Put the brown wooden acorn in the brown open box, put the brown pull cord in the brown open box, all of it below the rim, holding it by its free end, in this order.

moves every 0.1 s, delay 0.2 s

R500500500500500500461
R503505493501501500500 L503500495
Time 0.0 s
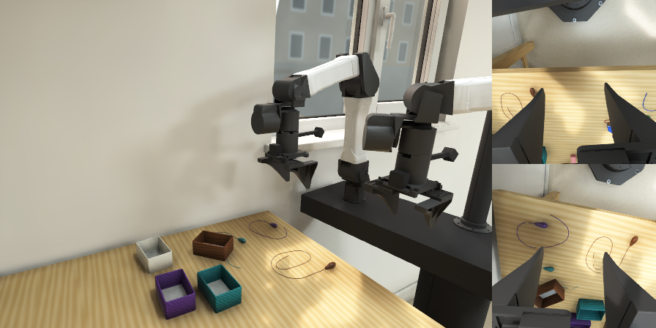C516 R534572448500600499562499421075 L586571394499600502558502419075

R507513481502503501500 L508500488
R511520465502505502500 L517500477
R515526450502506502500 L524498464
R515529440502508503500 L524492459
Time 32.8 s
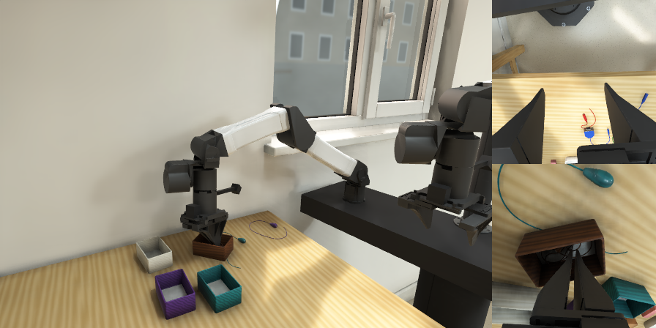C516 R480605423498599484582493444004 L597572380502600502559500419075

hold
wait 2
R502511497498498499500
R501508495498498501500
R501508493497499502500
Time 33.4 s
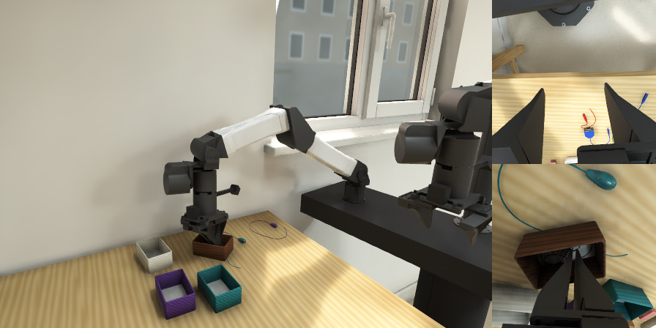C516 R480606423498599484584493446004 L597572380502600502559500419075

R501506492
R498501492496499503497
hold
R498499493497499503505
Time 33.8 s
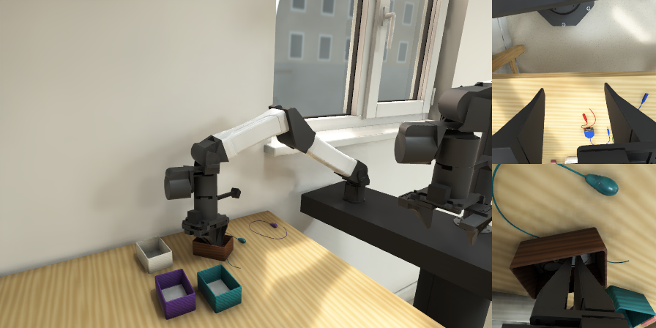C516 R481608423498599484584492446004 L597572380502600502559500419075

R499499493497499502507
R499499493497499502497
hold
R499499494498499502507
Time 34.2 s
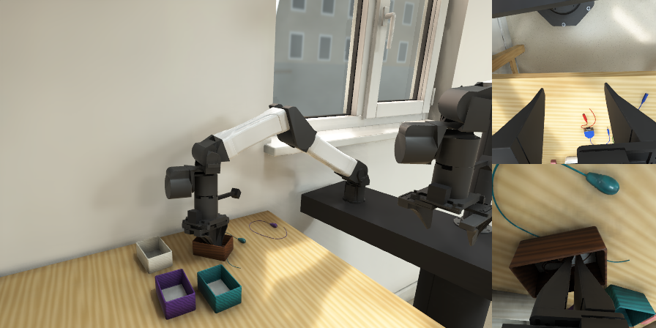C516 R480608422498599483584493446004 L597572380502600502559500419075

hold
hold
R499499494498499502497
hold
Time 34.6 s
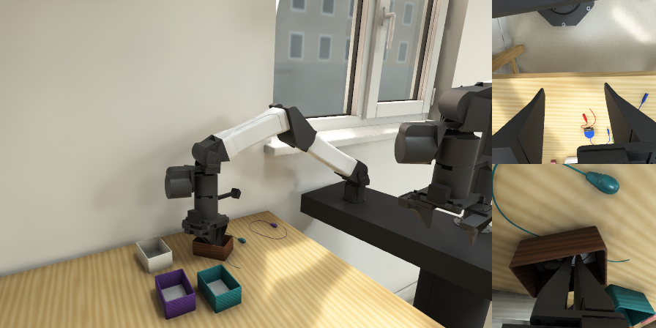C516 R480608422498598483584493446004 L597572380502600502559500419075

R499499494498499502507
hold
R499499494498499502497
R499499494498499502516
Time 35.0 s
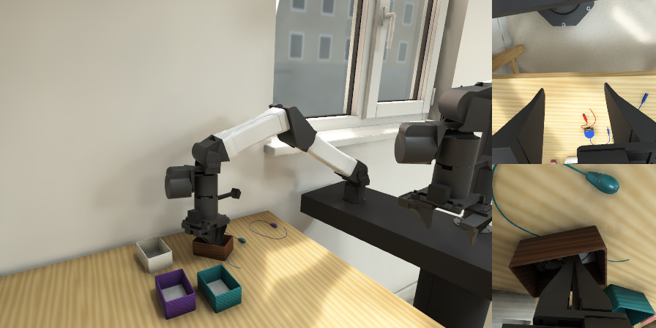C516 R480608422498598483584493446004 L597572380502600502559500419075

hold
hold
hold
hold
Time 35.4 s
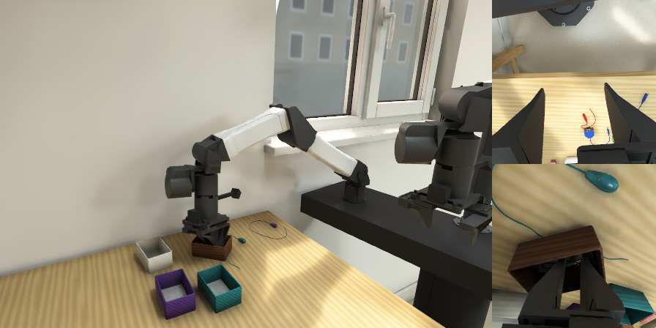C516 R480608422497598482584493446020 L597572380502600502559500419075

hold
hold
hold
hold
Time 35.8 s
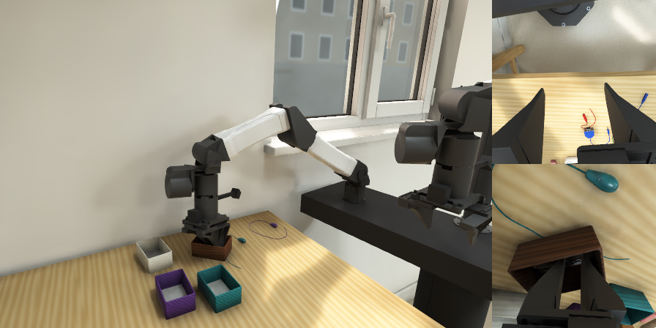C516 R480608422497598482584493446020 L597572380502600502559500419075

hold
hold
hold
hold
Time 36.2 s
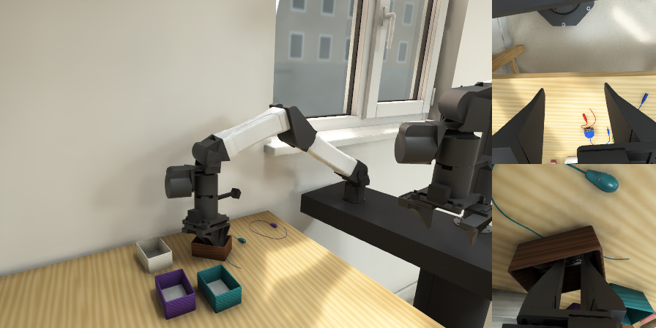C516 R480608422497598482584493446020 L597572380502600502559500419075

hold
hold
hold
hold
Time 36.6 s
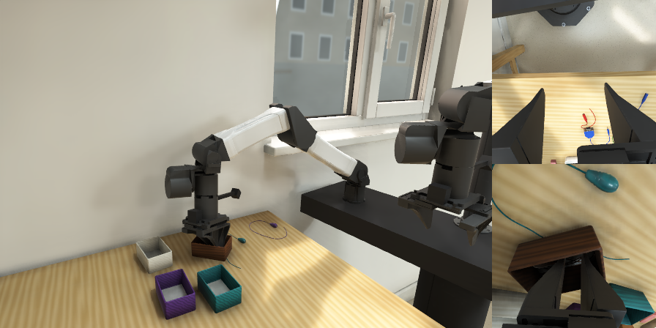C516 R480608422497598482584493446020 L597572380502600502559500419075

hold
hold
hold
hold
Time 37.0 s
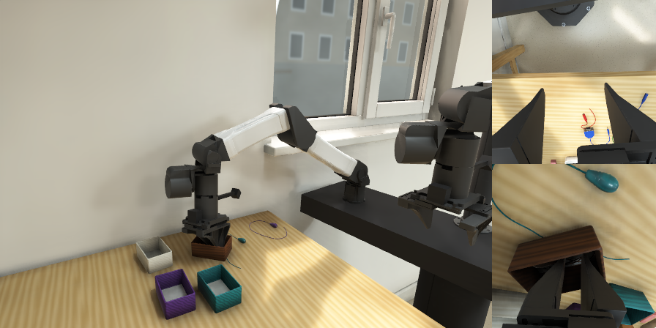C516 R480608422497598482584493446020 L597572380502600502559500419075

hold
hold
hold
hold
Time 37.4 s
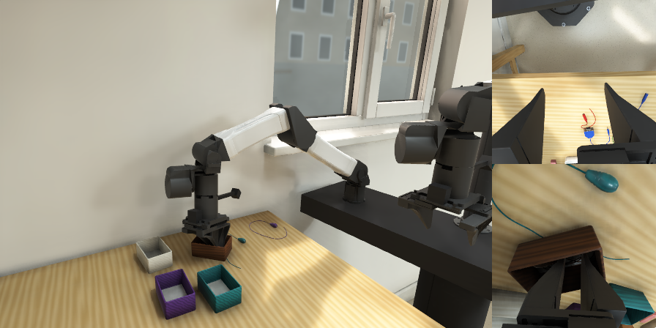C516 R480608422497598482584493446020 L597572380502600502559500419075

hold
hold
hold
hold
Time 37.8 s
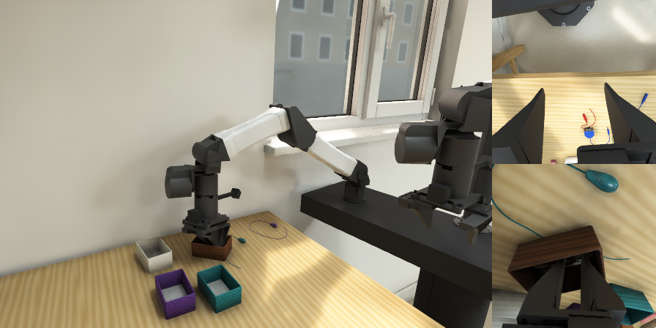C516 R480608422497598482584493446020 L597572380502600502559500419075

hold
hold
hold
hold
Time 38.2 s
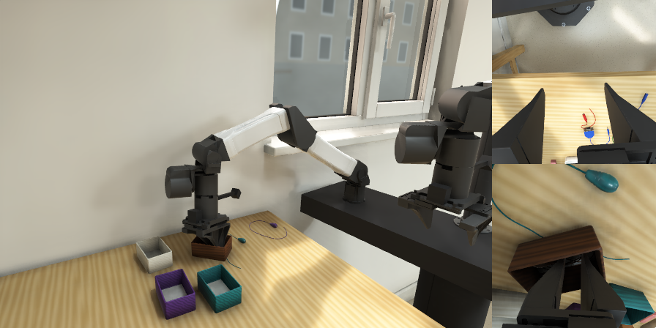C516 R480608422497598482584493446020 L597572380502600502559500419075

hold
hold
hold
hold
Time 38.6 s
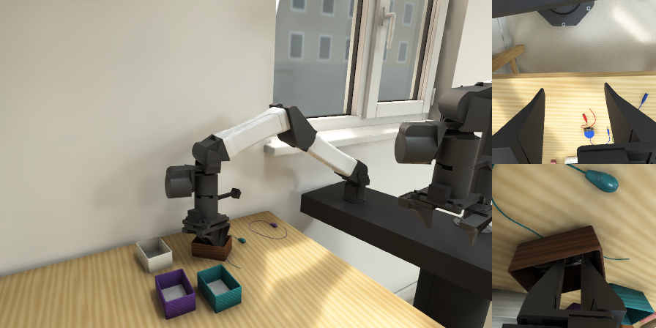C516 R480608422497598482584493446020 L597572380502600502559500419075

hold
hold
hold
hold
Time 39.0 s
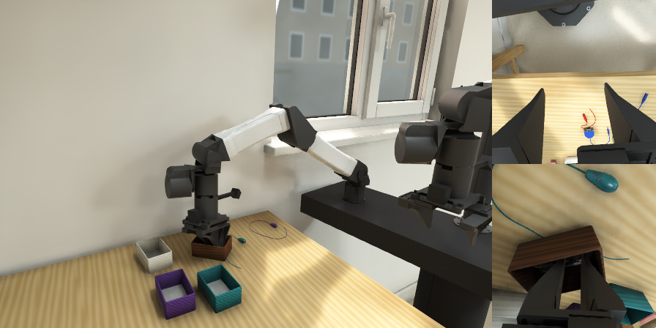C516 R480608422497598482584493446020 L597572380502600502559500419075

hold
hold
hold
hold
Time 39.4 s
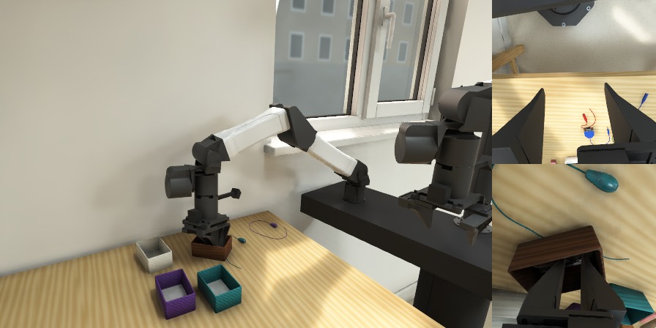C516 R481608422497598482584493446020 L597572380502600502559500419075

hold
hold
hold
hold
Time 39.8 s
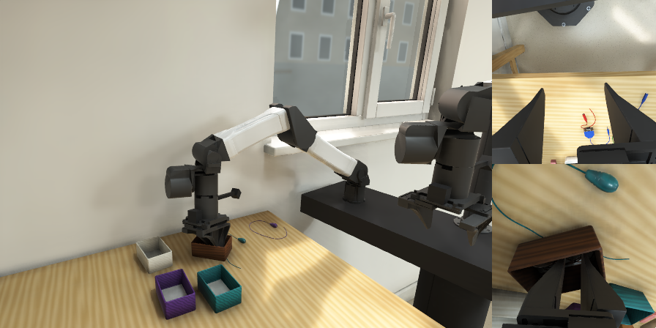C516 R481608422497598482584493446020 L597572380502600502559500419075

hold
hold
hold
hold
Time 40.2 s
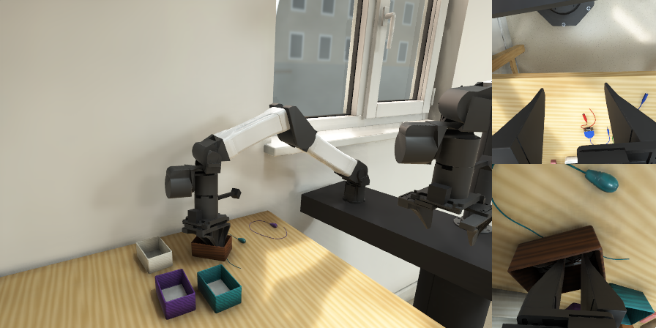C516 R481608422497598482584493446020 L597572380502600502559500419075

hold
hold
hold
hold
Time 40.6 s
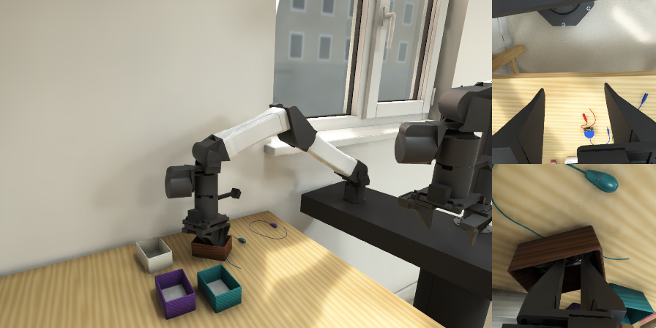C516 R481608422497598482584493446020 L597572380502600502559500419075

hold
R497483499
R495466501
R495454503499498501500
